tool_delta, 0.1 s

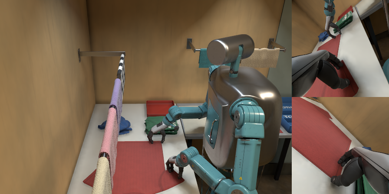R 71 970 1328, 0 100 0, -100 0 -1, 45, tips 15 17 124, 21 76 126, 4 76 125. L 156 970 1050, 0 100 0, 55 0 -84, 44, tips 15 -17 125, 21 -76 125, 4 -77 125. Base. Camera 986, 0 45 89, 100 0 0

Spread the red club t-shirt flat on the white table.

R500500500501500500501t500500501i500501500m500500500 L500500500500500500501t500500500i500500500m500500500
